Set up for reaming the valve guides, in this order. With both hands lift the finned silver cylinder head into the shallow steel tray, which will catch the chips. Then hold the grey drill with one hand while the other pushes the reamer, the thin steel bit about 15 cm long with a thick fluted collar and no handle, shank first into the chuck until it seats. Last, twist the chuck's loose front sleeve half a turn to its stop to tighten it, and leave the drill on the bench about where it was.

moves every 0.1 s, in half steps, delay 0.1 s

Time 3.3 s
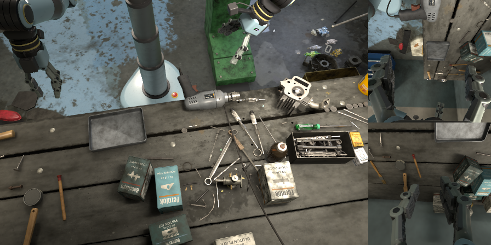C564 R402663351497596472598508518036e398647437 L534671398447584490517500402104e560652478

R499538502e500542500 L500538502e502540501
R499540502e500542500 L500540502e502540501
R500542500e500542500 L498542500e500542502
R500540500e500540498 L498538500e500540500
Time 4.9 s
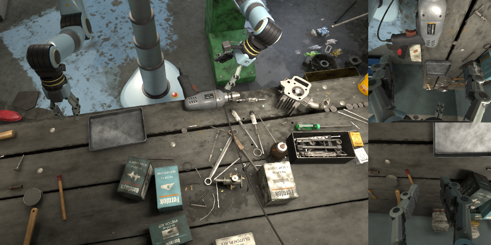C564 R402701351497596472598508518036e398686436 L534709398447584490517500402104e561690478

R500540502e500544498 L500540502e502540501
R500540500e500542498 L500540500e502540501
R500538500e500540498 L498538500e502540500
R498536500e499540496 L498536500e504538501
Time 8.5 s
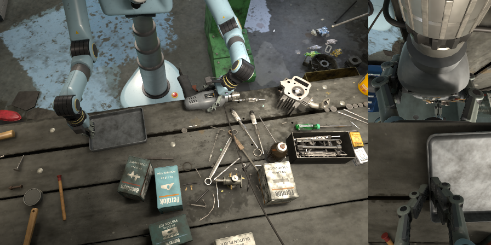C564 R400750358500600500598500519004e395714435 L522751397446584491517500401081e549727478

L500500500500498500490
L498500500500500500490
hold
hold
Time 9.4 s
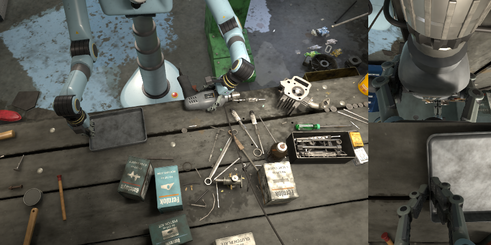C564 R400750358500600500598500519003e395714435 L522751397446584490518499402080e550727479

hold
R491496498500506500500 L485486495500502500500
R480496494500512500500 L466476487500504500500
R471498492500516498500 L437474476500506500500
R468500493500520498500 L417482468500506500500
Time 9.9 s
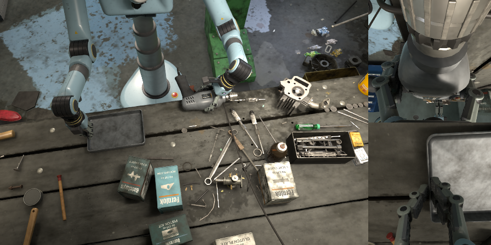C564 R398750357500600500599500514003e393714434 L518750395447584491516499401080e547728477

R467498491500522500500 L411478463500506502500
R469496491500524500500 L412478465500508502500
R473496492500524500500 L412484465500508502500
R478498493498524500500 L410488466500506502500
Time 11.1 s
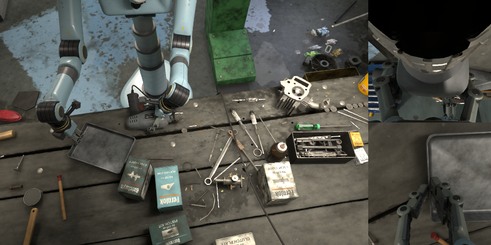C564 R388749351500600500594500466003e386709430 L461748372446584500499499400080e494723450

R504496499498510500500 L471514490
R504498499498508500500 L486520495
R502498500 L494516499
hold
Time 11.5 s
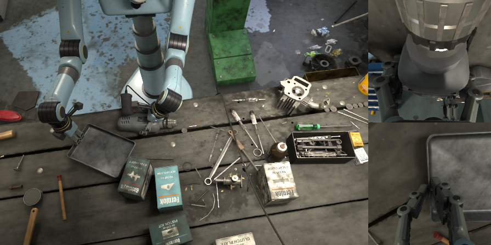C564 R389750351500600500592500460003e387709429 L455751369444583501497500400079e490720447

hold
hold
hold
R500498500500500500500
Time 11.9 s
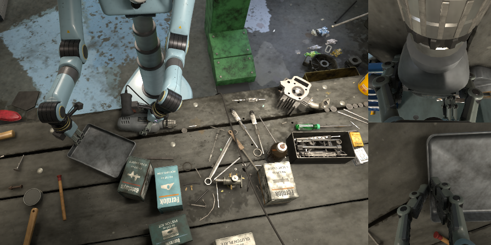C564 R389749351500600500592500460003e387709429 L455751369444583501497500400079e490719447

hold
hold
L500504502505500497500
L501504504509500496500
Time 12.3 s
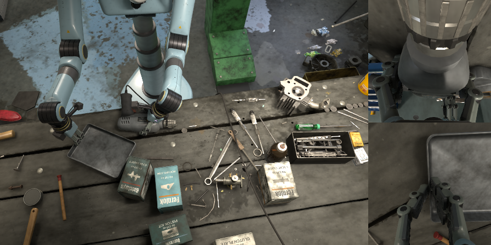C564 R389749351500600500592500460003e387709429 L455751369444583502497501400079e490719446

L499504504510500498500
L499502506508500498500
L499502506505500497500
hold
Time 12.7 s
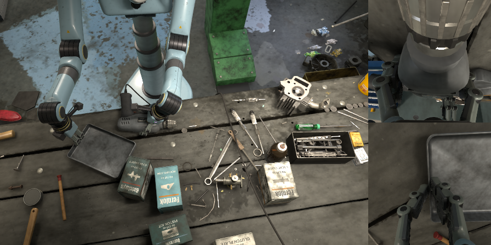C564 R389749351500600500592500460003e387709429 L455751369445583505498505400079e490718445

hold
L502490501500500500500
hold
R499496502
hold
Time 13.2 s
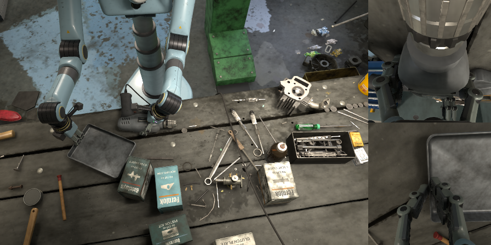C564 R389749351500600500592500460003e387709429 L455751369445583505498504400079e490718445

hold
hold
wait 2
R500498502500500500524 L502490501500500500521
L500498502
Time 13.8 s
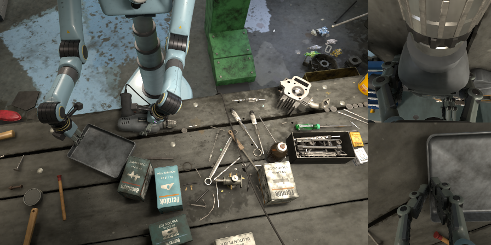C564 R389749351500600500592500460004e387709429 L455751369445583505498504400079e490718445

hold
hold
hold
R500484502 L509488504504500499500
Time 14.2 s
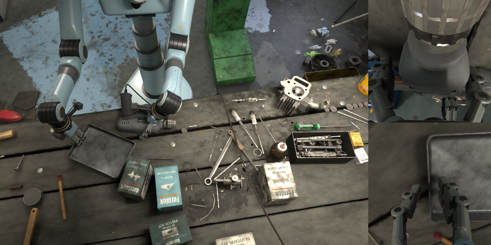C564 R389749351500600500592500460030e387709429 L455751369445583505498504400104e490718445

R500462502 L525468502506502499500
R506448490500504492500 L547450497496496501500
R517446477502512481500 L568440494484488504500
R535456473508518471500 L584454501480486503500
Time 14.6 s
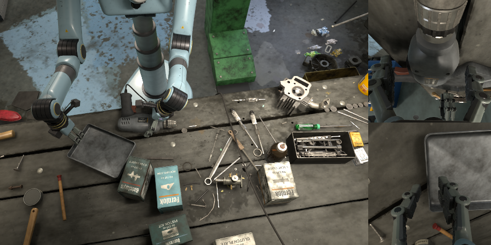C564 R390741349504600500591496458030e386706428 L462743369445583502500503400104e494717444

R557470479513520468500 L600476505479488499500
R574482491519520467500 L608496514482492494500
R584486507523518468540 L609504520488494491500
R585488521526518469540 L609506526491494488500
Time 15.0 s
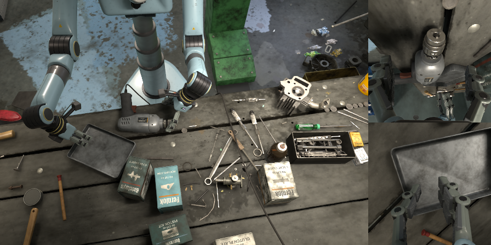C564 R406735347531594512579481442031e387692419 L487738371448584485508487401104e512725452

R585488529527516473540 L607508528494496485500
R584488534527514475540 L608508530496498484500
R582486536527512475533 L606508533498498482460
R581488539527512475500 L605506537500498482460
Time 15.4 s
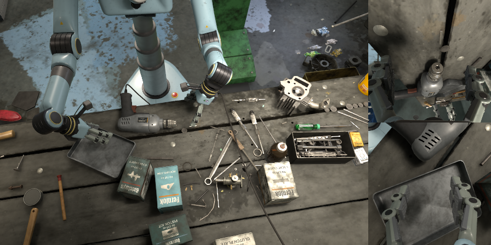C564 R422733352548585524570480431073e390689418 L507740377457588480509483402104e525727458

R579490539528510477500 L605504537502498481460
R581488539528510477500 L605504537502500481460
R581486539529510477500 L606502539503500479460
R579488539529510477500 L604500541505500478460
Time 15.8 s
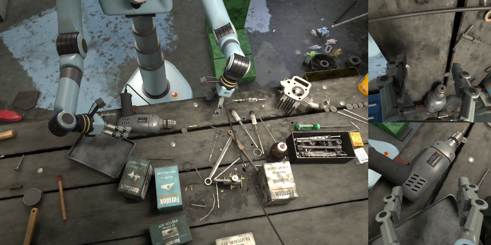C564 R441730361565566537560485421085e396691420 L533741386472594481507482402057e547724468

R577488538528510477500 L604498541505500478500
R572488535526510480500 L602496542505500478500
R565486532525508482500 L598494541507500478500
R554488529523506484500 L587492537508500480500
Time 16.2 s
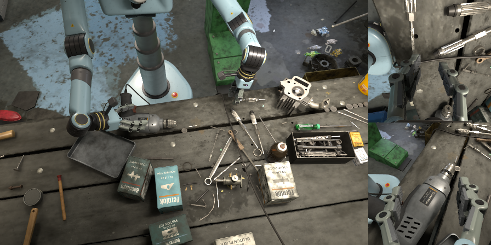C564 R456728368576550543553492415085e399695422 L553740394486598484505485401032e559719475

R547490524519506485500 L575492532508500482500
R538492520516504488500 L561492525509500484500
R528492516512504491500 L545492518507500488500
R518494508507502494500 L527494510504500493500
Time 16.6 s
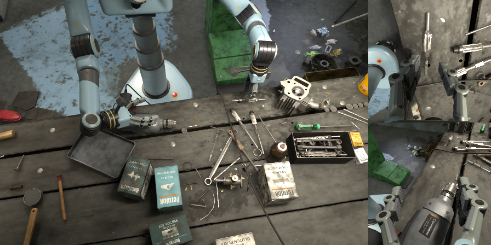C564 R465726373581536546550499413085e403698424 L568739400498599490503490401032e568712480

R507498504
L502498501
hold
hold
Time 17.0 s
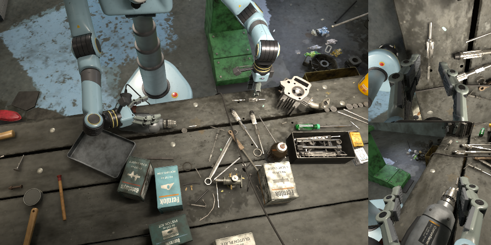C564 R467725374582534546549500413085e404699425 L571738401500600491503491400032e569711480

hold
L500520498
L501540498502498500500
L503548495
L501544498
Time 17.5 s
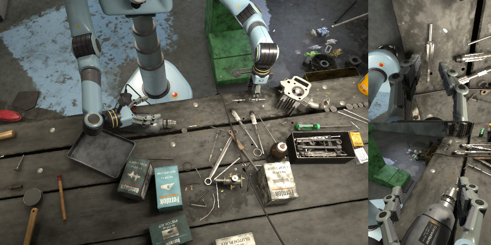C564 R467725374582534546549500413085e404699425 L571743401500600492504492400032e567713480

L500534498500500500500
L500524500
L500512500500500500500
hold
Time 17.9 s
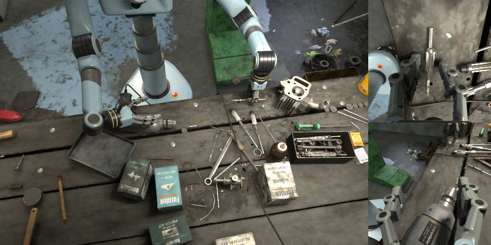C564 R467725373582534546549500413085e404699425 L571751400500600492504492400032e565716481

L500498500
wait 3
L498502500
L498506500
L500510500
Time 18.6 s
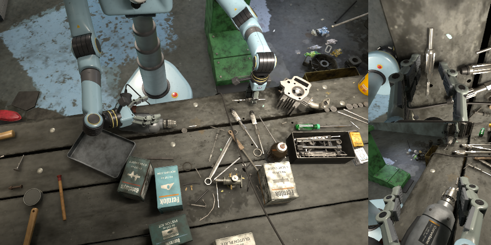C564 R467725373582534546549500413085e404699425 L571752400500600492504492400032e564716481

L500510502
L500510502
L500498500
hold
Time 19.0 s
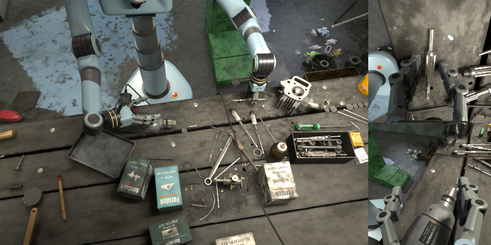C564 R467725374582534546549500413085e404699425 L571753400500600493504493400032e564717481

L500500500
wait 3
L500500500500500500468
hold
hold
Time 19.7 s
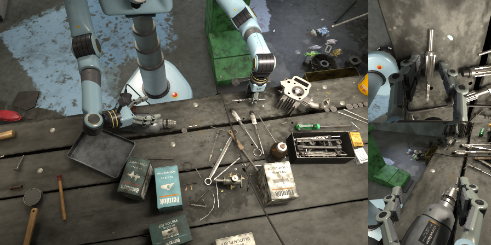C564 R467725373582534546549500413085e404699425 L571753400500600493504493400032e564717481

hold
hold
hold
hold
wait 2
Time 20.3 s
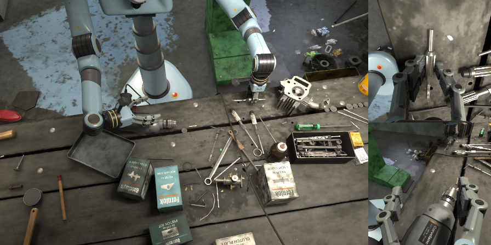C564 R467725373582534546549500413085e404699425 L571753400500600493504493400016e564717481

hold
L499498502
L496478499498500500500
L490452494494500499500
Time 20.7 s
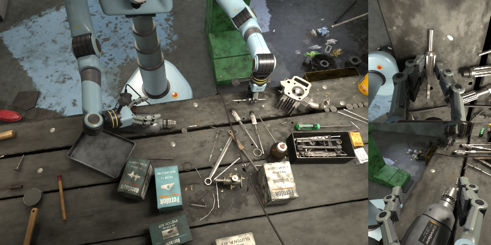C564 R467725373582534546549500413085e404699425 L571753400500600493504493400016e564717481

L472440478487500499500
L447444459484500500500
L430456445484498500500
L424470438484498500500
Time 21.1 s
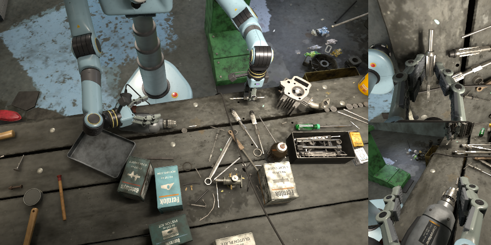C564 R467725374582534546549500413085e404699425 L565742395501599484504484401016e563716478

L421480434486500501500
L418484437488500501500
L416490438490500500500
L414494440492500500500
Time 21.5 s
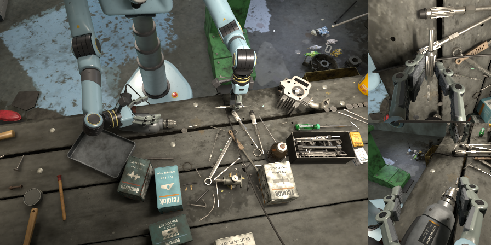C564 R467725373582534546549500413085e404699425 L548737381501597474505474403016e546722465

L415498444496498501500
L414502446502498500500
L414510448506500501500
L414518450510500500500
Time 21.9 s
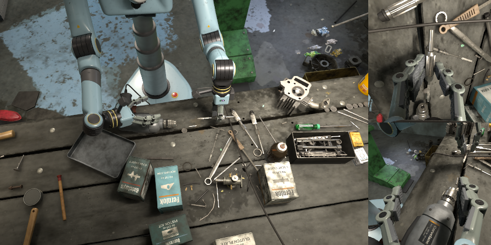C564 R467725373582534546549500413085e404699425 L529737368501596472506472404016e525723452

L424530456514500499500
L438540463516500500500
L455546476515500501500
L474548484515498501500
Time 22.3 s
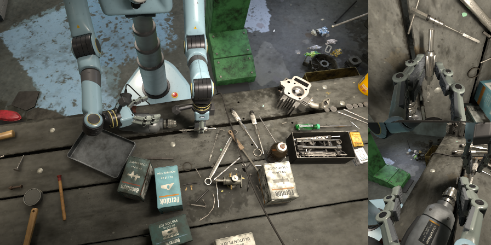C564 R467725373582534546549500413085e404699425 L513743358501599483506483402016e509717442

L488542493513498501500
L496530499509500502500
L500516502504500501500
L503506503
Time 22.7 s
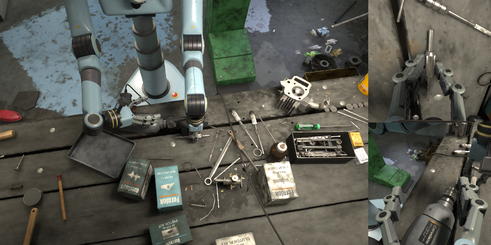C564 R467725373582534546549500413085e404699425 L509752356500600492506492400016e506712438

L502500501
hold
L500500502500500500514
hold
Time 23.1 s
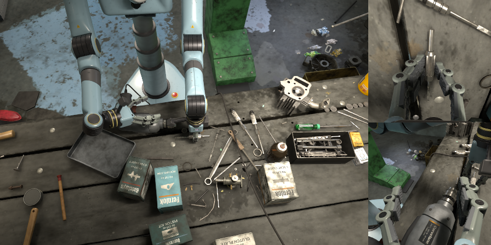C564 R467725373582534546549500413085e404699425 L509753356500600493506493400016e506712438

hold
hold
hold
L500482500500502500500
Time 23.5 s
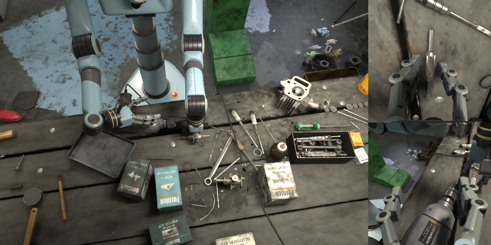C564 R467725373582534546549500413085e404699425 L509753356500600493506493400030e506712438

L502456500498506499500
L511436504491524496500
L524432513484546493500
L543448527481560490500
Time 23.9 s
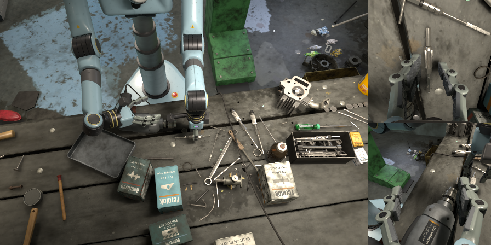C564 R467725373582534546549500413085e404699425 L511743356501599488493488401030e507714439

L557472540479568489500
L566490552482570486500
L570500562484568485506
L566502571489566486500
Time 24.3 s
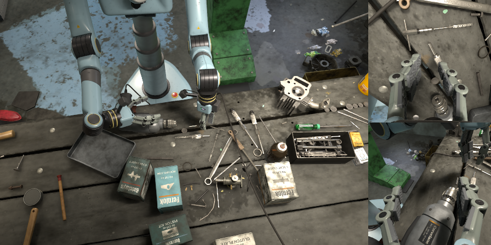C564 R467725373582534546549500413085e404699425 L521737364501597474451478415030e516722448

L561504578494564485500
L555506579498562484500
L547510577503558485500
L537512569505550486500
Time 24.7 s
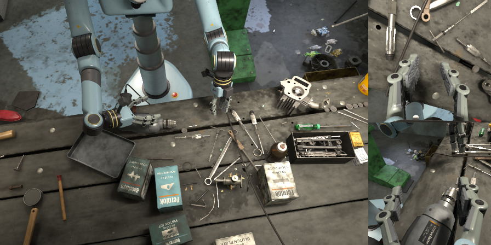C564 R467725373582534546549500413085e404699425 L534738380499595468416482449036e535728465

L527512562507542486500
L518508551509534488500
L513504538508528490500
L507502523507516494500
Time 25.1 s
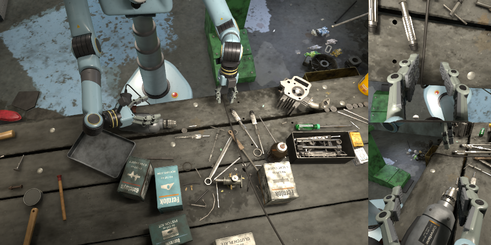C564 R467725374582534546549500413085e404699425 L540741393499596473403493479036e547728476

L502502510504506499500
L500500502
hold
L500500500500500500488
